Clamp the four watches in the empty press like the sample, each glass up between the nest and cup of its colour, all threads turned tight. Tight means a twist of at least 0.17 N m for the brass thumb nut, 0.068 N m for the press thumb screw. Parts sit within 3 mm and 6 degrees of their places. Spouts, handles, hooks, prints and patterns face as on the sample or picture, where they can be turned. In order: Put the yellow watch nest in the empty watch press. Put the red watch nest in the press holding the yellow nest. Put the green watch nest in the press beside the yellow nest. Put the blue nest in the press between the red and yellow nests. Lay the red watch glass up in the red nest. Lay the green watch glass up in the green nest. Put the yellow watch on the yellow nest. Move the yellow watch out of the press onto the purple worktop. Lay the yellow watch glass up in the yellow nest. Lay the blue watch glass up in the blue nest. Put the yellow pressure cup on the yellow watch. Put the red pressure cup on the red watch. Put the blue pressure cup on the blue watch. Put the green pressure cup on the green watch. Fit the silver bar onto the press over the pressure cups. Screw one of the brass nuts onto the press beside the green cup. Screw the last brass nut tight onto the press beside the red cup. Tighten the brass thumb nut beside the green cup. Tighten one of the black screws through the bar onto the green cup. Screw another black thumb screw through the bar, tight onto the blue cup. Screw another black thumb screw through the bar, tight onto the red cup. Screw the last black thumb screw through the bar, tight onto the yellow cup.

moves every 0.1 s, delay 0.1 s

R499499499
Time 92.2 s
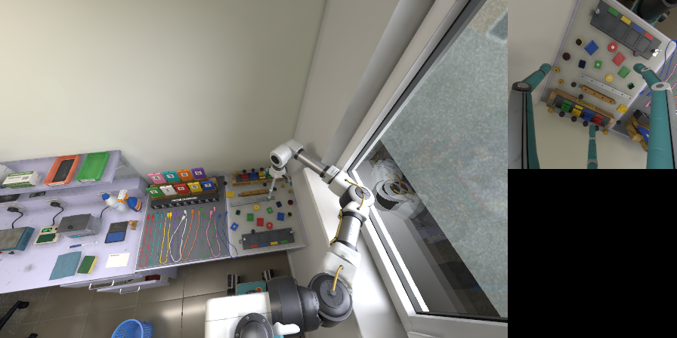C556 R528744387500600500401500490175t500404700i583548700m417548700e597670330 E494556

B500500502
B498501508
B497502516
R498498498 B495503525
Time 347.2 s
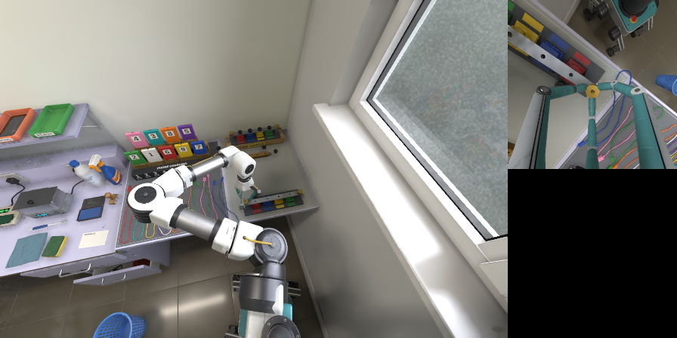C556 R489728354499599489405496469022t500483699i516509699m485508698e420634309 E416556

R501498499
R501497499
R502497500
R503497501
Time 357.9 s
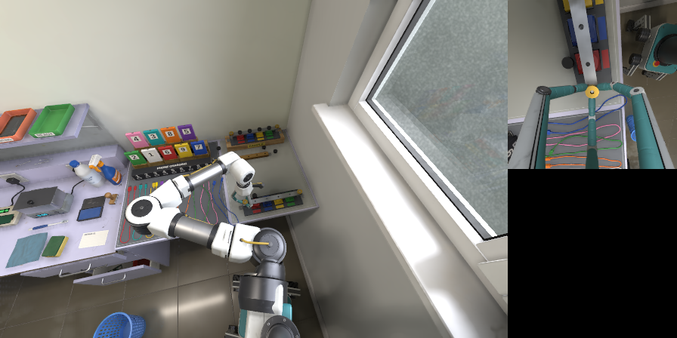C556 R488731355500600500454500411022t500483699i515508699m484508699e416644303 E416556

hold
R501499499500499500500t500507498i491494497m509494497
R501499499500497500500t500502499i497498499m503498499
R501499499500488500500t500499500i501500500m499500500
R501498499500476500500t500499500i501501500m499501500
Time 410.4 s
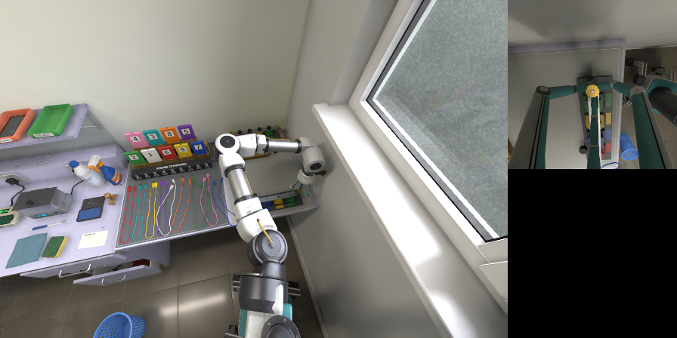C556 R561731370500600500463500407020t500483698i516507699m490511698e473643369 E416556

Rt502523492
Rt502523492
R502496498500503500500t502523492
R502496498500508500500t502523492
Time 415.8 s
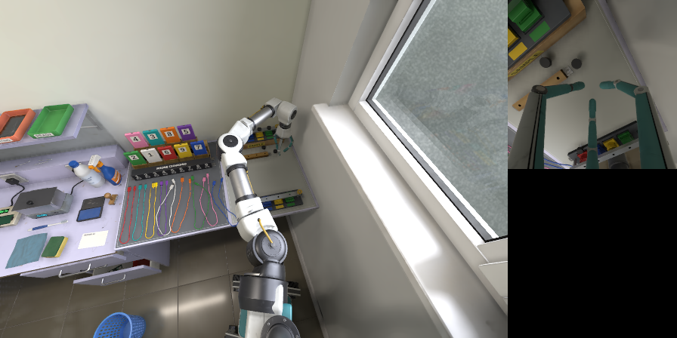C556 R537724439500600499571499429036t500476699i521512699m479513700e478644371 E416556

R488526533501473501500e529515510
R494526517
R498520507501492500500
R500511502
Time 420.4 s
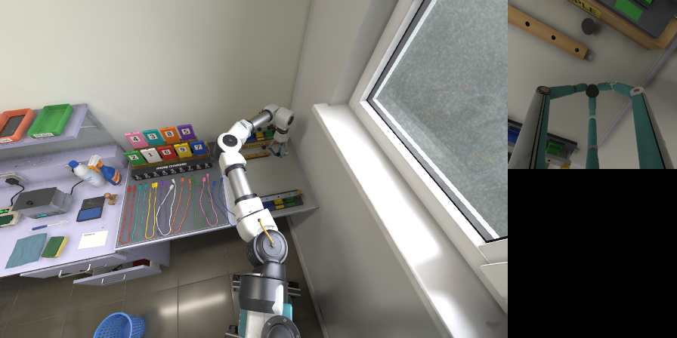C556 R537729428500600501594500534022t500483699i515508699m485509699e471638366 E416556

R512485433499427500500
R512493433499427500500e486479488
R512497433499427499500e490479489
R511498433499427500500e494477490
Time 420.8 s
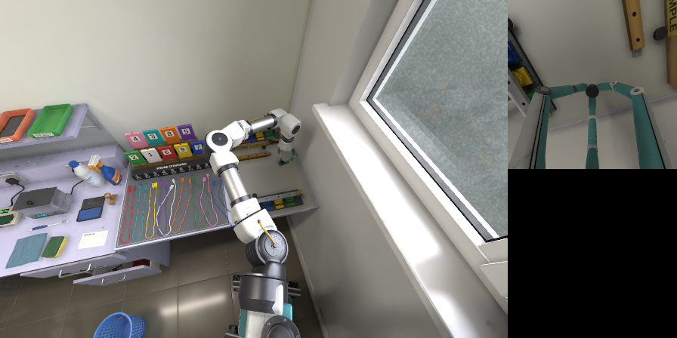C556 R541724408500600501543499590022t500483699i515508699m485509699e465630362 E416556

R511498433499427500500e497477491
R511499433499427500500e501476492
R512499434499427499500e504477493
R511499436499427499500e507475493
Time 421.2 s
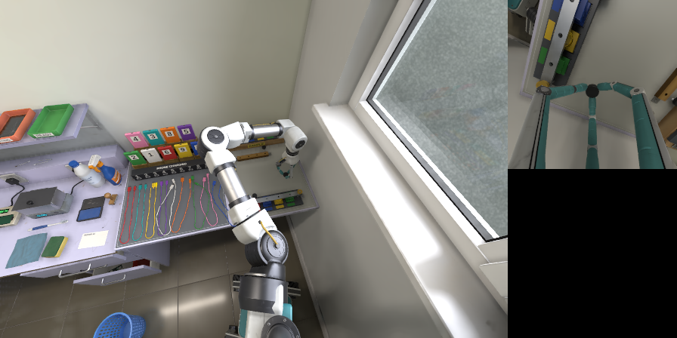C556 R544724388500600501467499594022t500483699i515508699m485509699e464622359 E416556

R510499441499429499500e509476494
R508501452499437500500e511481497
R507503465499448500500e510488500
R504505479499465500500e507493501
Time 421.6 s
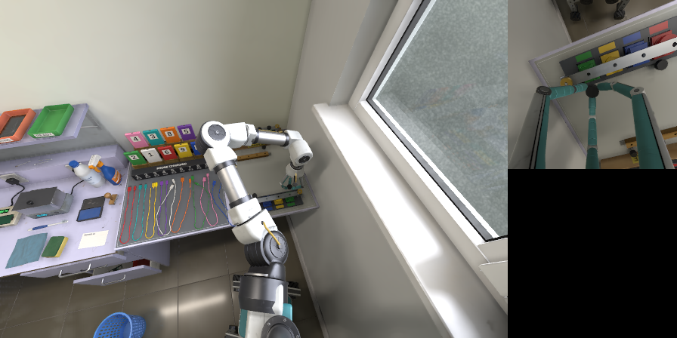C556 R547724371500600500412500548022t500483699i515508699m485509699e467615357 E416556

R503505489
hold
hold
hold
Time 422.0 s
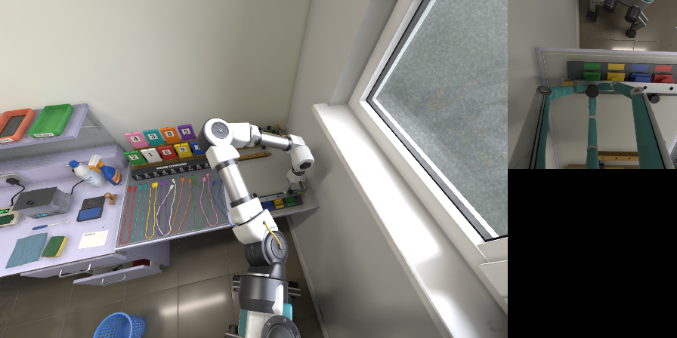C556 R548726367500600500404500527022t500483699i515508699m485509699e468614358 E416556

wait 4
R500499499
hold
hold
R501503500
R501506500
R501507500
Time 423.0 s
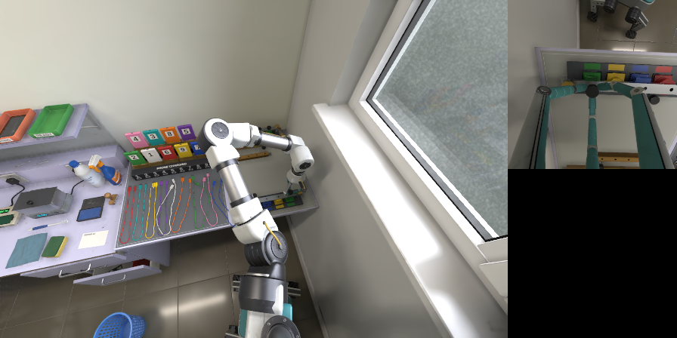C556 R548726367500600500404500527022t500483699i515508699m485509699e468614358 E416556

R500505499
R500503499
R501502498
R501502499
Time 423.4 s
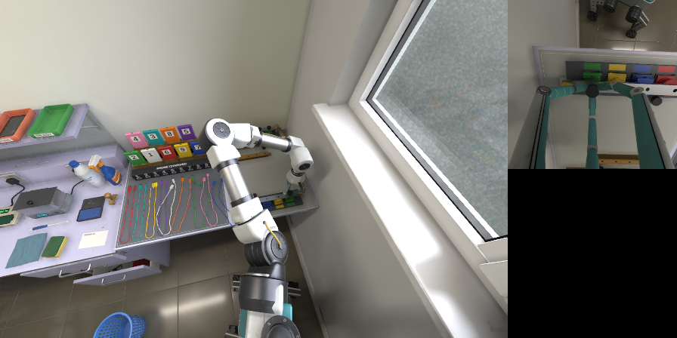C556 R547728367500600500404500527022t500482699i515508699m485509699e469614358 E416556

hold
R501500499
hold
hold
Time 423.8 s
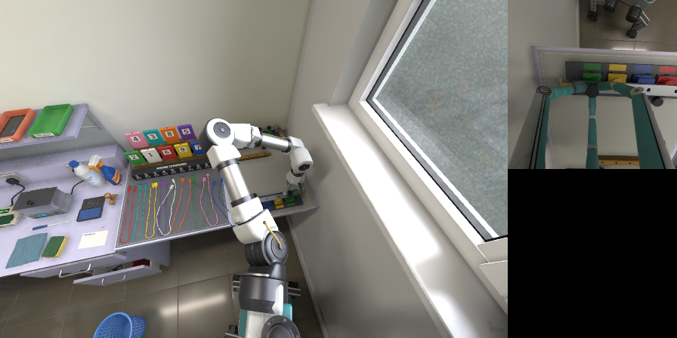C556 R547729367500600500404500527022t500482699i515508699m485509699e469615358 E416556

R501501499t500510497i487493495m513492495
R501502499i487492495m514492495
R501503499
R501503499
Rt500511497m514491495
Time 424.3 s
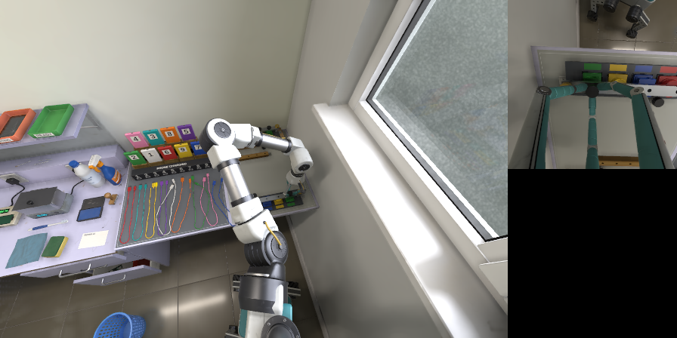C556 R548730367500600500404500527021t500482699i515508699m486509699e469615359 E416556

R500502499501502500500
R500501499501514500500
R500500499501530500500
R501500499500550500500
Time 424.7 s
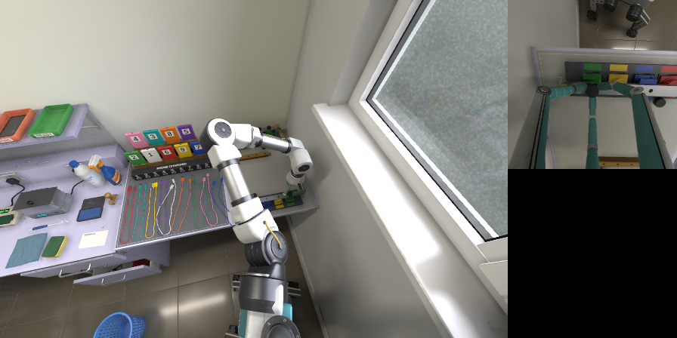C556 R547731367500600500406500533021t500482699i515508699m486509699e469616359 E416556

R501500499500566501500
R501500499500576501500t500511497i486494495m512491495
R501500499500581501500
R501500499500583500500
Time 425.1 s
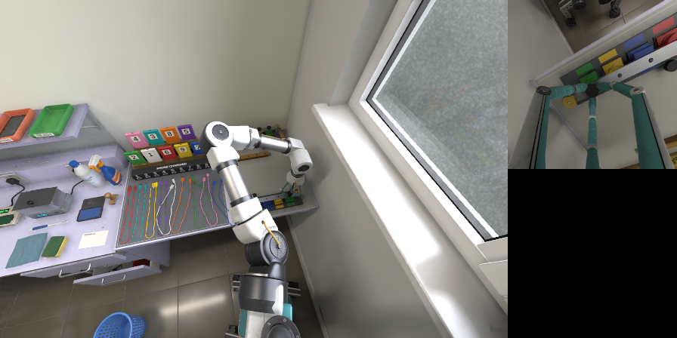C556 R548731367500600500448500585021t500482699i515508699m486508699e467621360 E416556

R501500499500583500500
R501500499500583500500e496514503
R501500499501583500500
R501500499501583500500
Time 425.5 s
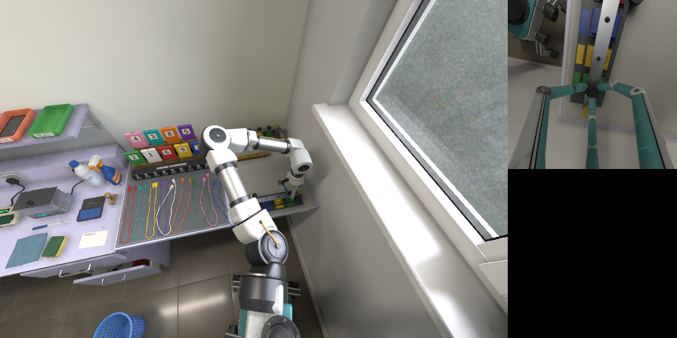C556 R548731367500600500533500594021t500482699i515508699m485508699e465625361 E416556

R501500499501583500500
R501500499501583501500
R501500499501584501500
R501500499500584501500
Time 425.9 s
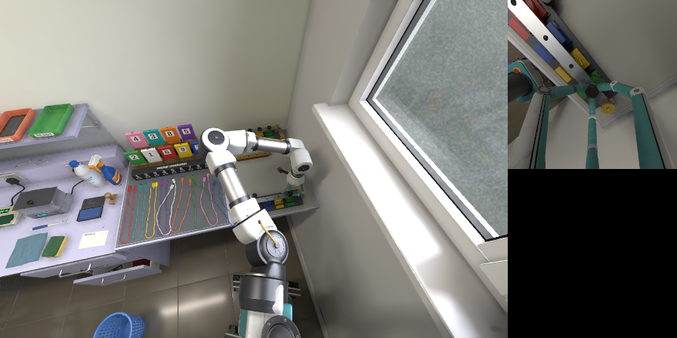C556 R548731367500600500594500533021t500483699i514508699m485508699e464629362 E416556

R501500499500583500500
R501500499500583500500
R501500499500583500500e497507501
R500500499501583500500i488492496m514491495
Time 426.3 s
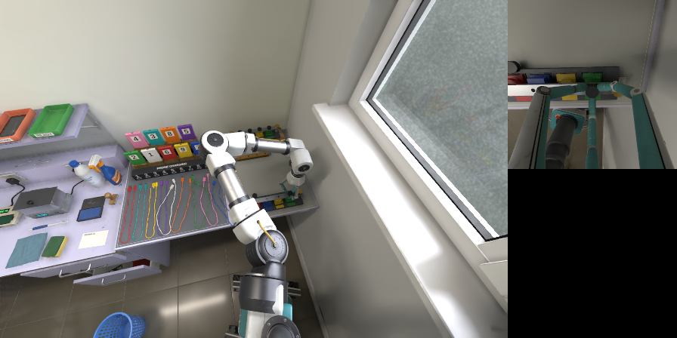C556 R548731367500600500585500447021t500483699i514509699m485508699e463633362 E416556

R500500499501583500500
R500500499501583500500
R500500499500584500500
R500500499500584501500
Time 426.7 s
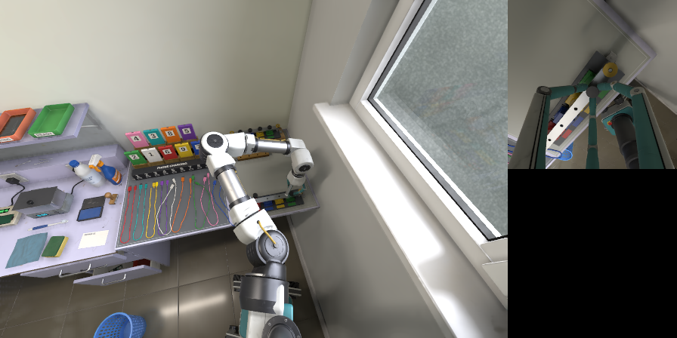C556 R549730367500600500512500401021t500483699i515508699m486509699e462634362 E416556

R500500499500582501500
R501500499500573500500i486493495m512489495
R501500499500561500500e501505501
R500500499500541500500
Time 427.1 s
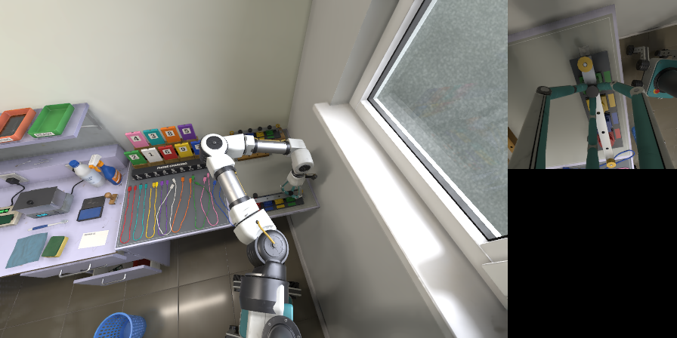C556 R548730367500600500434500425021t500483699i515508699m486509699e462637362 E416556

hold
hold
hold
hold
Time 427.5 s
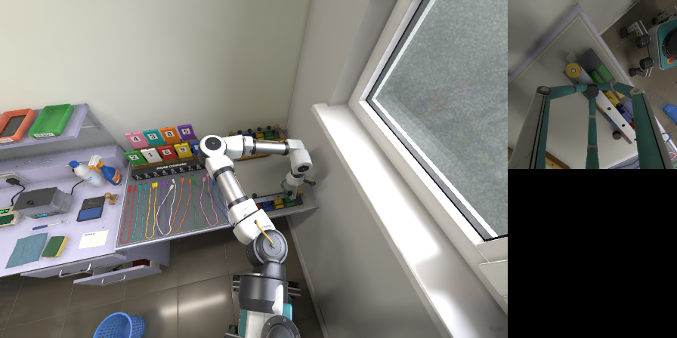C556 R547731367500600500416500446021t500482699i515508699m486508699e461638362 E416556

hold
R501500499500498500500t500508498i490495497m509493497
R501500499500496500500t500503499i496498499m503497499
R501499499500487500500t500499500i501500500m499500500
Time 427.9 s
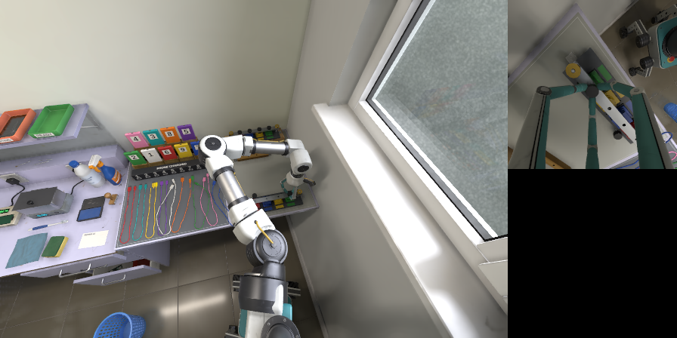C556 R548731367500600500416500445022t500482699i515508699m485508699e461638362 E416556

R501499499500475500500t500499500i501501500m499501500
R501498499500456500500t500498500i502501500m499501500
R501498499500440500500t500498500i502501500m498501500
R501498499500429500500t500496500i504501500m497502500
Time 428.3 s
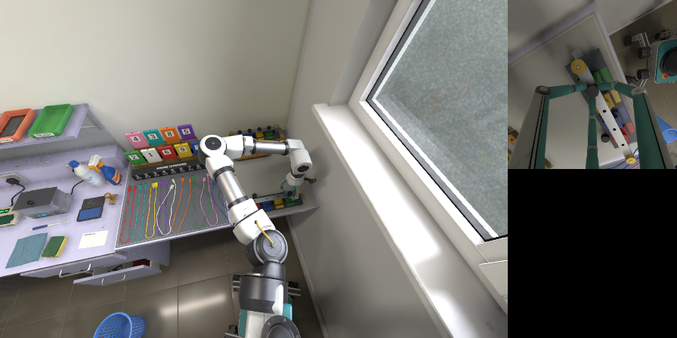C556 R548731367500600500442500418027t500480699i518510699m484509699e461637362 E416556

R501499499500424500500t500498500i503501500m496502500
R501499499500422500500t500498500
R501499499500421500500i500501500e505492500
R501499499500421500500i500501500
